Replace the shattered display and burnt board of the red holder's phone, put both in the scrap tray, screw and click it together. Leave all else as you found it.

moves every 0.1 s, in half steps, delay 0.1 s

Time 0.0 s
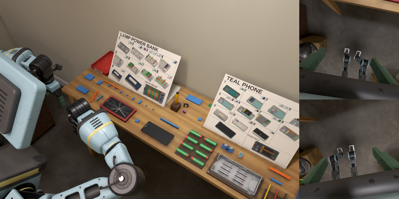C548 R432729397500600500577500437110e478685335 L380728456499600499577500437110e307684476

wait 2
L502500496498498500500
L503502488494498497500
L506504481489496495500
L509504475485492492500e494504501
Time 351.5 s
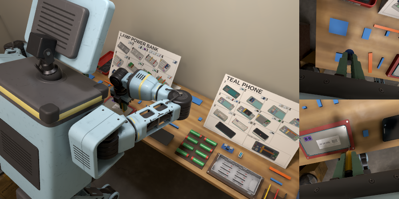C548 R462749459501600499592499460013e524686414 L400752524500600499581500441010e325696511

R502500498502384500500
R502500502500384500500e499480506
R500500502500384498500
R498500500500386498500
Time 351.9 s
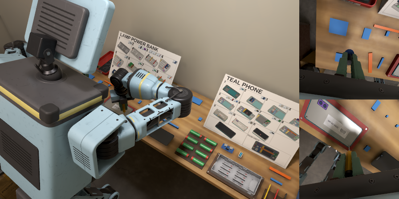C548 R462749459501600499590500543013e524683415 L401752524500600499581500441010e325696511

R500498498502386500500e502482502
R502498498502386500500
R502500502500384500500
R500500502500384500500
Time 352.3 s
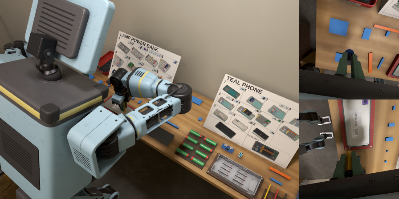C548 R462749458501600500527500596013e525680416 L400752524500600499581500441010e325696511

R500500502500384500500e498484504
R502500500502384500500
R500500502502384500500
R500500500502384500500e498488504
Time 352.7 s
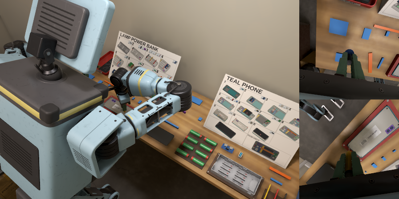C548 R462749459501600499445501583013e524678416 L400752524500600499581500441010e325696511

R500498500502384500500
R498500502500386500500
R498502500500394498500
R500504500502432500500e498492502
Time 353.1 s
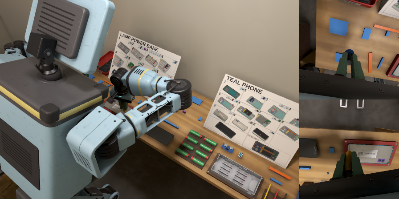C548 R462749459501600499401501513013e524676417 L400752524500600499581500441010e325696511

R500508500500482500500
R500506498500544500500
R500506500500590500500
R502504500500612502500
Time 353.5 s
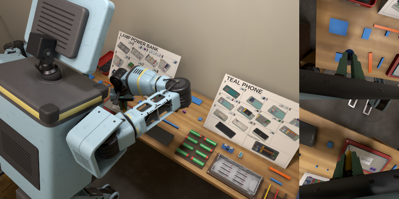C548 R462749459501600500401501516013e524676417 L400752524500600499581500441010e325696511

R502504498500616502500e502512496
R502504500498616500500
R502504500498616500500
R502504498498616500500
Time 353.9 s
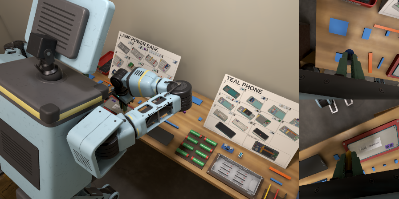C548 R462749459500600499447501585013e525679416 L400752524500600499581500441010e325696511

R502504498498616500500e500512498
R500504498498618500500
R500504498498618500500
R501504496498616500500
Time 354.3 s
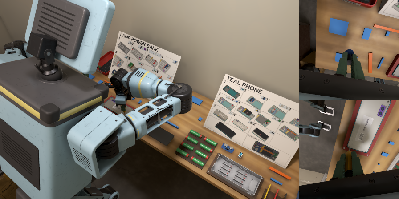C548 R462749459500600500519500598013e525681415 L400752524500600499581500441010e325696511

R502504498496616501500e498514498
R500504498496618501500
R498504498496616499500
R499504496498616500500
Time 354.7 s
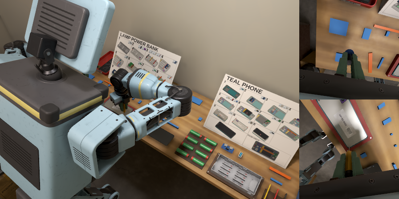C548 R462749459500600500587500550013e525684415 L400752525500600499581500441010e325696511

R500504498498618502500e501518496
R500504498498618502500
R500504498498618502500
R500504498498616502500
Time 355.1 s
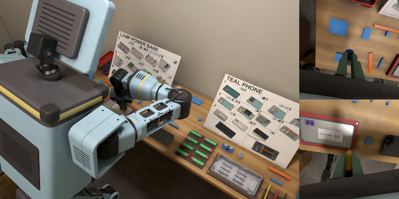C548 R462749459501600500590499457013e524690414 L400752524500600499581500441010e325696511

R500504500498616502500e497518496
R500504500498616502500
R500504500498608502500
R498504498500568500500
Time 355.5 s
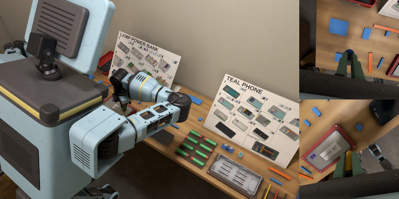C548 R462749459501600499527499404013e524694413 L400752524500600499581500441010e325696511

R498504500500526500500
hold
hold
R500498500
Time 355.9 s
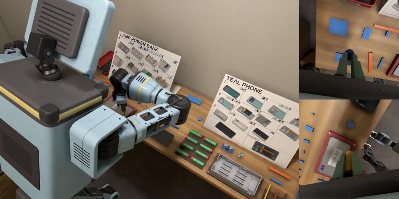C548 R462749459501600499507499400013e523694413 L400752524500600499581500441010e325696511

R500494500500492502500
R498494500500452500500e504484502
R498498498502410500500
R498500498500390500500
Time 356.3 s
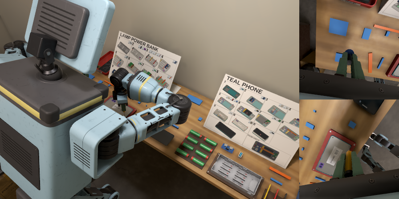C548 R461749459501600500531499405013e524692413 L400752524500600499581500441010e325696511

R500500498500386500500e503478504
R500498500500384500500
R502498500500386500500
R502500500500384500500e501480504
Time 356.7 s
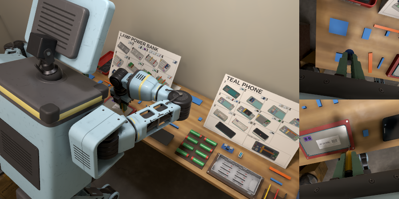C548 R461749458501600499592499460013e524688414 L400752524500600499581500441010e325696511

R502500500502384500500
R500500500502386500500
R500500500500386500500
R500500500500384500500e499480506
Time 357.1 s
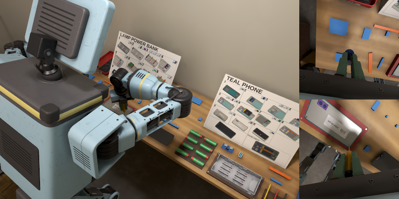C548 R462749458500600499590500543013e525685415 L400752524500600499581500441010e325696511

R502500500502384500500
R502498500502384500500
R500498500502384498500e498482504
R498500500502386498500
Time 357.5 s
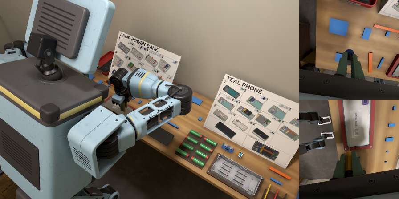C548 R462749458500600499537501593013e525682415 L400752524500600499581500441010e325696511

R500500502500384500500
R500502500500384500500
R500500500502384500500e499484504
R500500500502386500500
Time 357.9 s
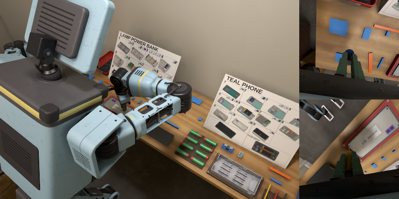C548 R462749459501600499453501588013e524679416 L400752524500600499581500441010e325696511

R499498504500386500500
R498498502500386498500
R500500500502392500500e498486502
R500506498502430500500
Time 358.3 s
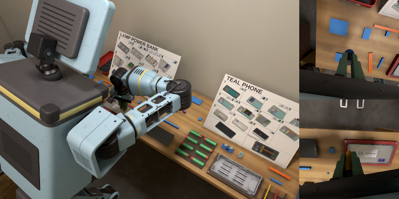C548 R462749459501600499401501514013e524676417 L400752525500600499581500441010e325696511

R500508500500474500500
R498508500
hold
hold
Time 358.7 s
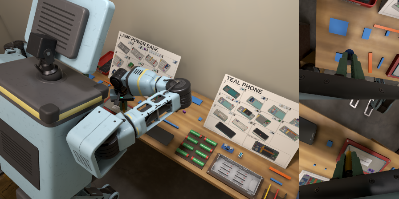C548 R462750459501600499400501492013e524676417 L400752524500600499581500441010e325696511

R502504500500544502500
R502504500500588502500
R500504500500606500500
R500504500500608498500e500510498
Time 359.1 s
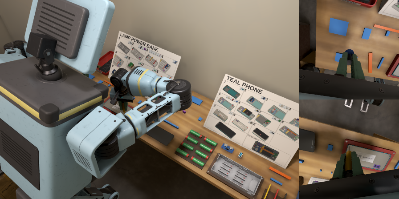C548 R462750459500600499405500532013e524678416 L400752524500600499581500441010e325696511

R502504498500608500500
R502504498500608500500
R502504498498608500500e500512500
R502504498498606500500
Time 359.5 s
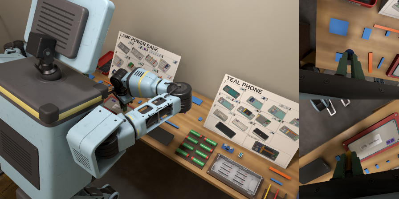C548 R462750459500600500456500590013e525680416 L400752524500600499581500441010e325696511

R500504498498608500500
R500504498498608500500
R502504496498608502500e501512496
R502504496498608502500
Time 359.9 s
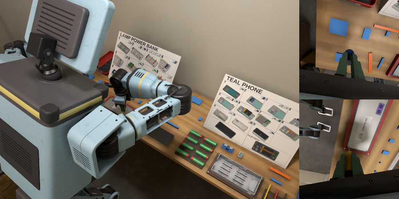C548 R462750459501600500523499597013e525683415 L400752524500600499581500441010e325696511

R502504498496610501500
R500504498496608499500
R500504498496608499500e498516500
R500500500500492500500
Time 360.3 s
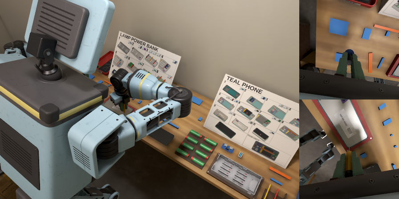C548 R462749459501600500585499553013e525686414 L400752524500600499581500441010e325696511

hold
hold
hold
hold
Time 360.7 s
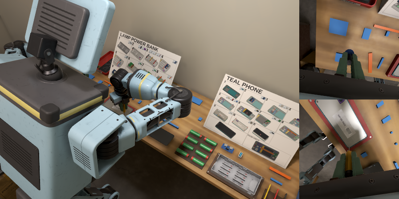C548 R462749459500600500583499556013e525685415 L400752524500600499581500441010e325696511

R500496498
R502494496498500500500
R502492496
R500490500500492500500
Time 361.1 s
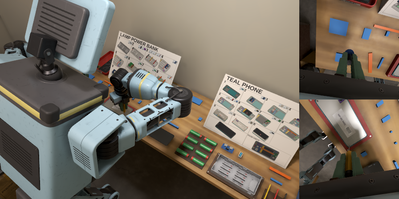C548 R462748458501600499583500556013e525685414 L400752524500600499581500441010e325696511

R501488504500454500500
R505490509500412500500
R510492513500394500500
R514494516502394500500e500480502
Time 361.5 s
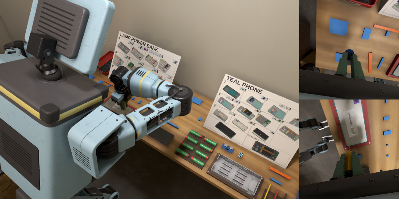C548 R463746460501600499543501590013e525682415 L400752524500600499581500441010e325696511

R516496520502394500500e499480504
R517496524502394498500e498484504
R517498524502392498500e497488506
R519498527502392500500e498488504
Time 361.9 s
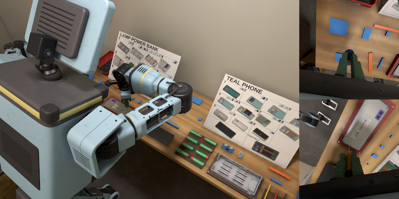C548 R467745465501600500466501594013e525678416 L401752525500600499581500441010e325696511

R517502524500394500500e498494504
R517498524502392500500e495492505
R512502518502392498500e498494504
R508502513502390498500e498494504
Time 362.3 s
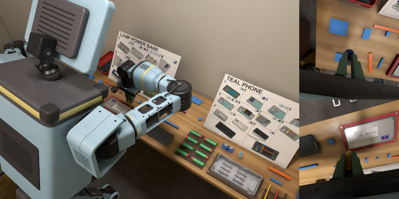C548 R470746470501600500409501541013e524677416 L400752524499600499581500441010e325696511

R506500513500396500500e498494504
R503500506500434500500
hold
hold
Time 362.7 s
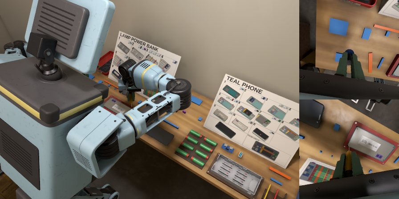C548 R471746471501600500400501493013e524676417 L400752524500600499581500441010e325696511

R500500500500500500500
hold
R500502500
R500510500
R498518500500498500500
R498516500
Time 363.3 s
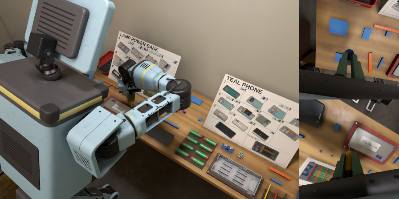C548 R471747471501600500400501493013e524677417 L400752524500600499581500441010e325696511

R500510500
R500506500
R500506500500508500500
R500506500500548500500
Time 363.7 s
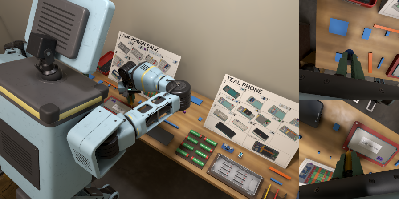C548 R470749471501600500400501492013e523678417 L400752524500600499581500441010e325696511

R500506500500590500500
R502506500500612502500e500510498
R502506500500616502500
R502506500498616500500
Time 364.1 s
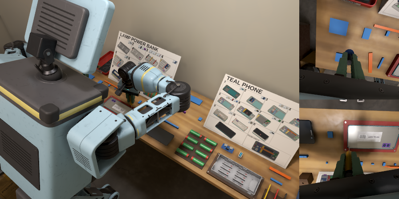C548 R470749471500600500416501554013e524680417 L400752524500600499581500441010e325696511

R502506500498616500500e500510500
R502506500498618500500
R502506496500618500500
R502506496500616500500e501512496
